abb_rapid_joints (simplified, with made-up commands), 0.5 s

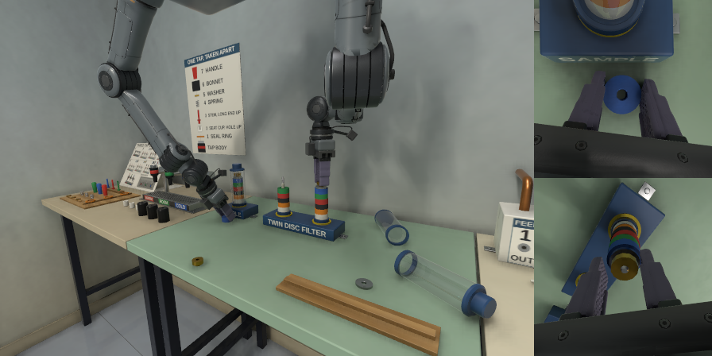R joints 1 -1 -22 89 -71 -90 -41, 339 -46 968, 0 1 -100, -73 -69 -1, 37. L joints -5 47 -69 84 21 -22 -124, 259 292 821, 52 -10 -85, -18 -98 0, 39. Torso joints 701. Base. Camera -367 -381 1130, 78 60 -19, 60 -80 -4
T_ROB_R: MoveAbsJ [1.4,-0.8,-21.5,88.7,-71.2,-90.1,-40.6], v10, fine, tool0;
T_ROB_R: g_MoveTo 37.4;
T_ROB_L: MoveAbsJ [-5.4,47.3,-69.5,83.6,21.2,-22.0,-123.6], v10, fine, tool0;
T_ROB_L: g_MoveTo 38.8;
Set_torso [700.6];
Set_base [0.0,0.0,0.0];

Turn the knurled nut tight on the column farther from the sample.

T_ROB_R: MoveAbsJ [1.3,-1.4,-21.2,88.7,-71.3,-91.0,-72.4], v10, fine, tool0;
T_ROB_R: g_MoveTo 3.4;
T_ROB_L: MoveAbsJ [-5.3,47.2,-69.5,83.5,21.0,-22.1,-123.6], v10, fine, tool0;
T_ROB_L: g_MoveTo 0.0;
Set_torso [699.6];
Set_base [0.1,0.0,0.0];
